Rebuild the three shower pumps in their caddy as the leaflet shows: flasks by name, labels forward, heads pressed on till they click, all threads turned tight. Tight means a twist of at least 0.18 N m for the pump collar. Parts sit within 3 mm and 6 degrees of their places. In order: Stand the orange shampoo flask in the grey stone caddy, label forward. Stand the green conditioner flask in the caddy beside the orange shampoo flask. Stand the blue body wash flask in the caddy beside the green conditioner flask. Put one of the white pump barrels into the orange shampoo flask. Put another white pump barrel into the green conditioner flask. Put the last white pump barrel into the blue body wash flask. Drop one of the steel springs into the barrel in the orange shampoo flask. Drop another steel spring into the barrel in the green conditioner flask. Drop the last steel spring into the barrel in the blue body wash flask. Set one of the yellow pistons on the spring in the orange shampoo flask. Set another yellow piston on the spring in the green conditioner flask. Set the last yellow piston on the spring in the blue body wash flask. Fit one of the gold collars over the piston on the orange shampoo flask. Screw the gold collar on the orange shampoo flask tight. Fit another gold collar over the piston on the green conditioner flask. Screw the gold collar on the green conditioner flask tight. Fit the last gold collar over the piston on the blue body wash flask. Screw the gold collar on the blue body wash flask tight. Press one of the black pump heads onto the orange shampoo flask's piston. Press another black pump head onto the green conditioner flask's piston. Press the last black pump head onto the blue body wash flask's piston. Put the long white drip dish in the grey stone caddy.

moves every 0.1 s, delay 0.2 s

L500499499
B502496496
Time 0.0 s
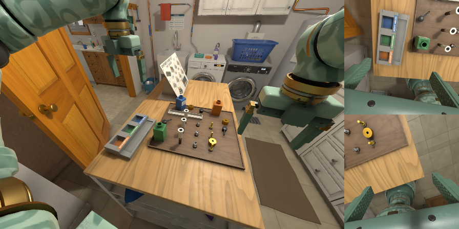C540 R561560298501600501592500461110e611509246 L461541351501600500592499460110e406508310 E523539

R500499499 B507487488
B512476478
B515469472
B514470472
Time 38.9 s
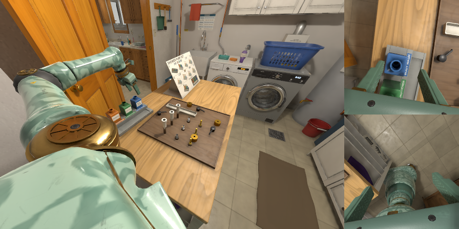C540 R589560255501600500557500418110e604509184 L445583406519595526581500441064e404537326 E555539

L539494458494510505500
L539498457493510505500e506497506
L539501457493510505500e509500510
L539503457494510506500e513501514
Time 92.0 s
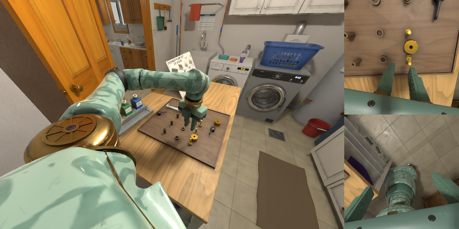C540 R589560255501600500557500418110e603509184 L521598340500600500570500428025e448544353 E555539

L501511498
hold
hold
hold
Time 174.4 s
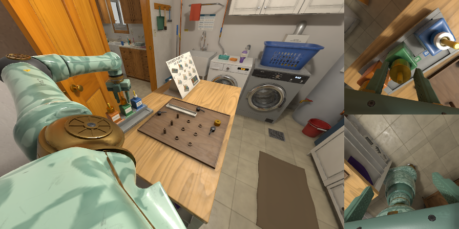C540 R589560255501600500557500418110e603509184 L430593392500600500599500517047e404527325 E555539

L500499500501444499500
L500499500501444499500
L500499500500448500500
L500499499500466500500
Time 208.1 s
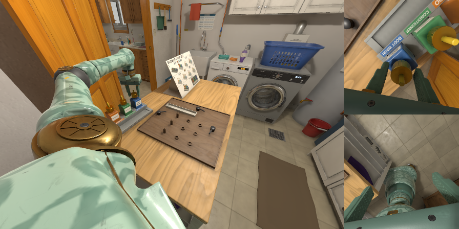C540 R588559255501600500557500418110e603508184 L441592409500600500400500492046e418539340 E555539

L500499499500442500500
L500499499500442500500
L500499499500442500500
L499499500501442500500
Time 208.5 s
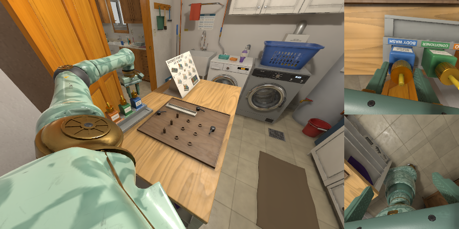C540 R588559255501600500557500418110e603508184 L441592409500600500439500421046e418538340 E555539

L499499500501442500500e499501500
L499500500501441500500
L501500500500442500500
L500499499500442500500
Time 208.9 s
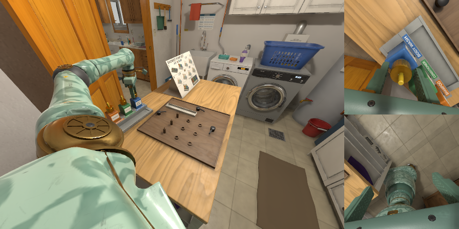C540 R588559255501600500557500418110e603508184 L441592409500600500518500402046e418538340 E555539

L500499499501442500500
L499499500501441500500
L500499500501442500500
L500500500500442500500
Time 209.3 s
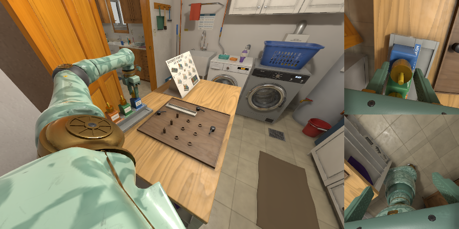C540 R588559255501600500557500418110e603508184 L441592409500600500585500447046e418537340 E555539

L500500499500442500500e500502500
L500500499501441500500
L500499500501442500500
L500499500501442500500
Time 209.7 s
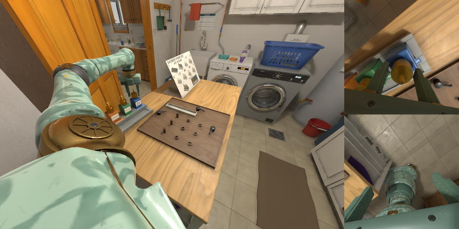C540 R588559255501600500557500418110e603508184 L441592409500600500596500528046e418537340 E555539

L500499499501442499500
L500499499501442500500
L500499500500445500500
L500500500500465500500
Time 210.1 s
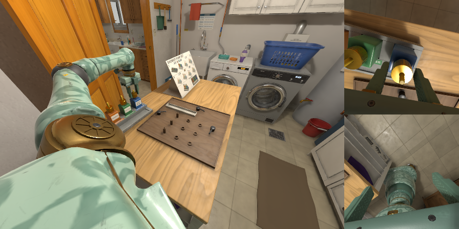C540 R588559255501600500557500418110e603508184 L441592409500600500544500590046e418536340 E555539

L500500500501486500500
hold
L500499499500500500487
hold
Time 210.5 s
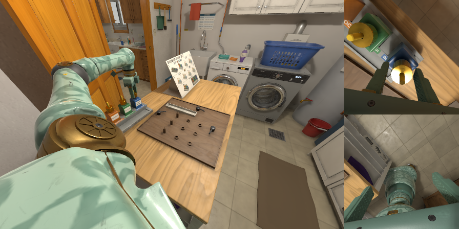C540 R588559255501600500557500418110e603508184 L441592409500600500503500600046e418536340 E555539

hold
hold
L500499500500504499500
L500500500500524499500
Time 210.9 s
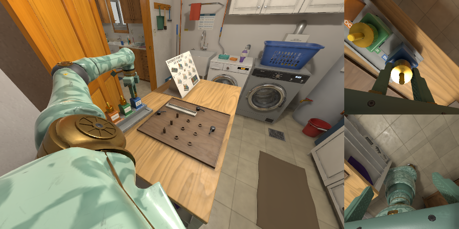C540 R588559255501600500557500418110e603508184 L441592409500600500504500600035e418536340 E555539

L500500500500545500500
L500500499500556500500
L500500499499558500500
L499500499499558500500e499505500
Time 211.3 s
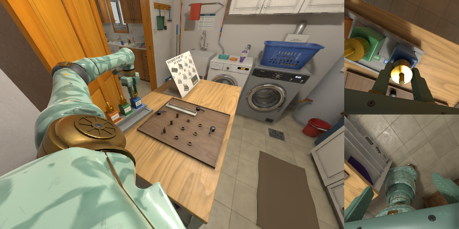C540 R588559255501600500557500418110e603508184 L441592409500600500544500590035e418536340 E555539

L500500500499558500500
L500500500499559500500
L500500499499559500500
L499500499500558500500
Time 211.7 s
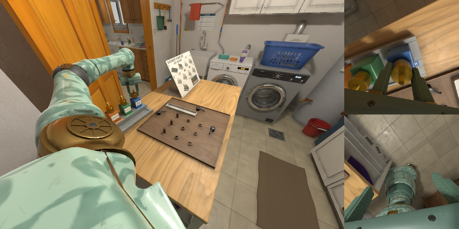C540 R588559255501600500557500418110e603508184 L441592409500600500596500528035e418537340 E555539

L499500499500558500500
L500500499499558500500
L500501500499559500500
L500501500499559500500
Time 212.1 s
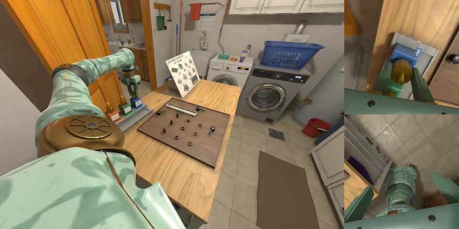C540 R588559255501600500557500418110e603508184 L441592409501600500585500447035e418537340 E555539

L500501499500559500500
L500501499500558500500
L500501499499558500500
L500501499499559501500
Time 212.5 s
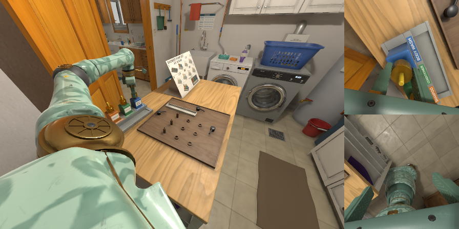C540 R588559255501600500557500418110e603508184 L441592409501600500518500402035e418538340 E555539

L500501499499559500500
L500501499499558500500
L500501499499558500500
L500501499499559500500
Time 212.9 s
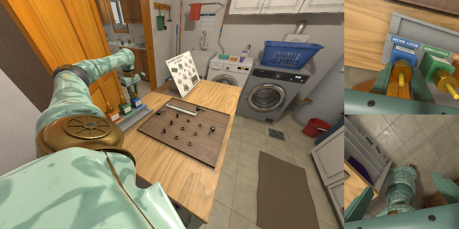C540 R588559255501600500557500418110e603508184 L441592409500600500439500421035e418538340 E555539

L500501499499558500500
L500501499499558500500e500504501
L500501499499558500500
L500501499499559500500
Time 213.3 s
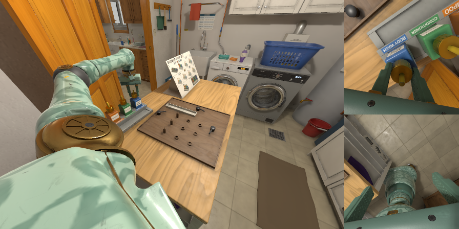C540 R588559255501600500557500418110e603508184 L441592409500600500400500492035e418538340 E555539

L499501499499555500500
L499501499499535500500
L499501499500514500500
L500501499
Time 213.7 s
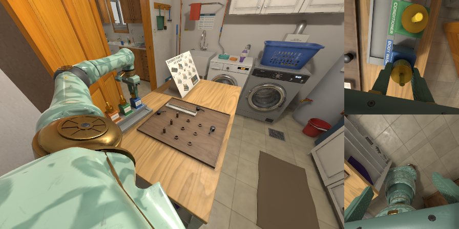C540 R588559254501600500557500418110e603508184 L441592409500600500424500565035e418539340 E555539

hold
L500501499499499500512
hold
hold
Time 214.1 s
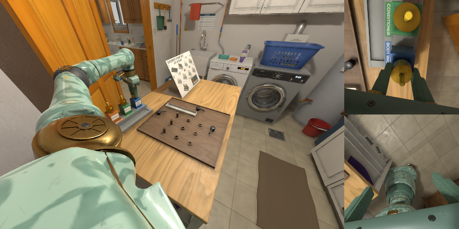C540 R588559255501600500557500418110e603508184 L441592409500600500428500569035e418539340 E555539

hold
L499499500500496500500
L499499500501478500500
L500500500501459500500
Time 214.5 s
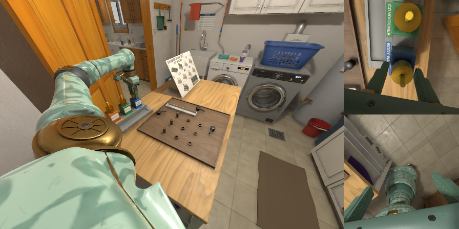C540 R588559254501600500557500418110e603508184 L441593409500600500427501569047e418539340 E555539

L500499499501448500500
L500499499500446500500
L500499500500445500500
L500500500500446500500
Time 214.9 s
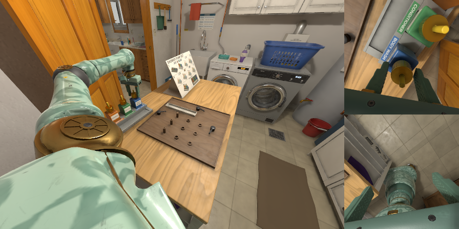C540 R588559254501600500557500418110e603508184 L441592409500600500402500518047e418538340 E555539

L500500500501446500500e499502500
L499499500501446500500
L499499499501446500500
L499499499500445500500
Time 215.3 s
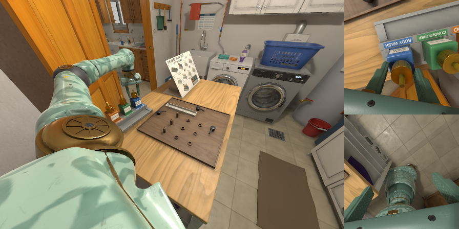C540 R588558254501600500557500418110e603508184 L441592409501600500417500444047e418538340 E555539

L500499500500445500500
L501500500500446500500
L500500500500446500500
L500499499501446500500
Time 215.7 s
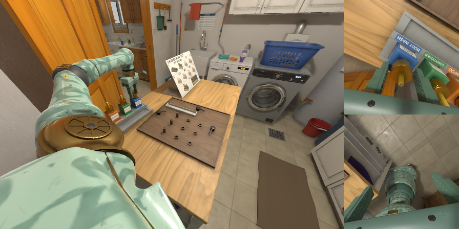C540 R588558254501600500557500418110e603508184 L441592409500600500481500402047e418538340 E555539

L500499499501446500500
L500499499500446500500e499502500
L500499500500446500500
L500499500500446500500
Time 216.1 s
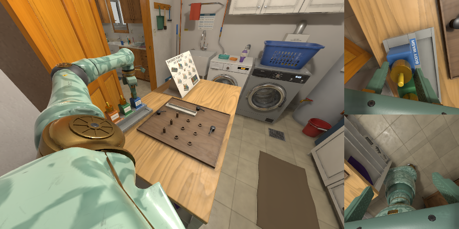C540 R588558254501600500557500418110e603508184 L441592409500600500555500417047e418537339 E555539

L499500499500445500500
L500499500501445500500
L500499500501446500500
L499499500501446500500
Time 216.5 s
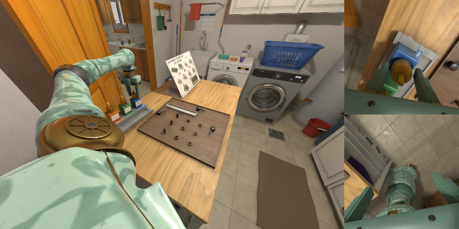C540 R588559255501600500557500418110e603508184 L441593409500600500598499480047e418538340 E555539

L499500499500446500500
L500500499500446500500
L501500500501446500500
L500499500501446500500e500501501
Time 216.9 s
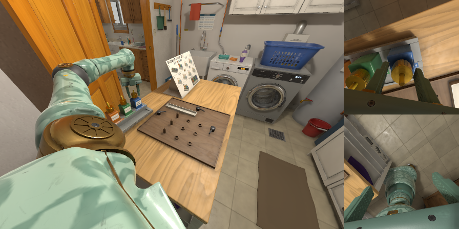C540 R588559255501600500557500418110e603508184 L441593409500600500584500554047e418537340 E555539

L500499499501446500500
L500499500501449500500
L500499500500467500500
L500499500500487500500
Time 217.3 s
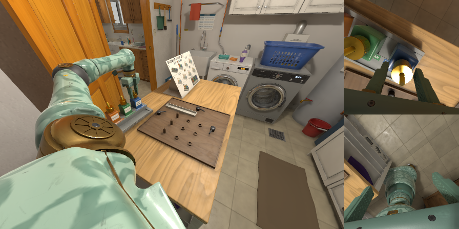C540 R588559255501600500557500418110e603508184 L441593409500600500523500597047e418537340 E555539

hold
L499499499500500500486
hold
L500500499
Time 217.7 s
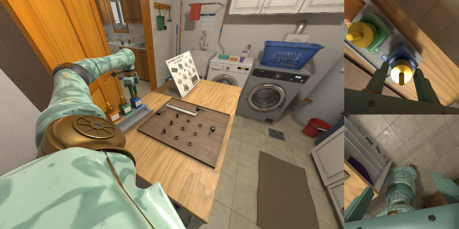C540 R588559255501600500557500418110e603508184 L441593409500600500502500600044e418537340 E555539

hold
L500500499500504500500
L500500500500523500500
L500500500500544500500
L500500499499556500500
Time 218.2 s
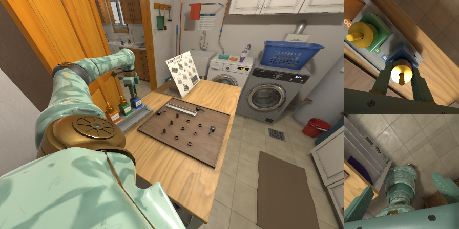C540 R588559255501600500557500418110e603508184 L441593409500600500504500600035e418536340 E555539

L500500499499559500500
L500500499499559500500
L500501499499559500500
L500501499499558500500
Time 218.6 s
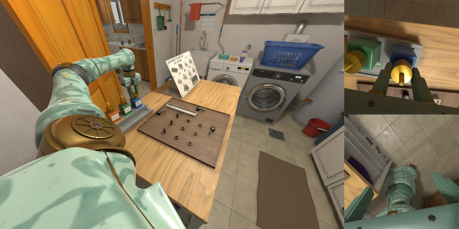C540 R588559255501600500557500418110e603508184 L441593409500600500568500573035e418537340 E555539

L500501500499558500500
L500501500499558500500
L500501499499559500500
L500501499499559500500
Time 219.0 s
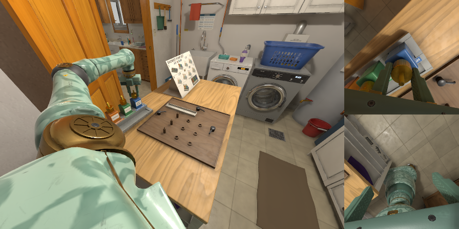C540 R588559255501600500557500418110e603508184 L441593409501600500600499498035e418537340 E555539

L500501499499559500500e500504501
L500501499499558500500
L500501499499558500500
L500501499499558500500
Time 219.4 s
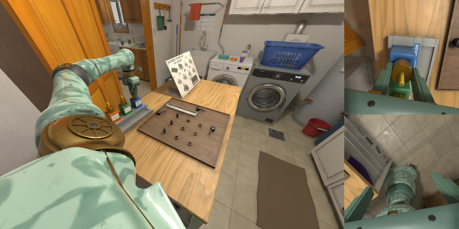C540 R588559255501600500557500418110e603508184 L441593409501600500565500424035e418538340 E555539

L500501499499559500500
L500501499499559500500
L500501499499559500500
L500502499499558500500
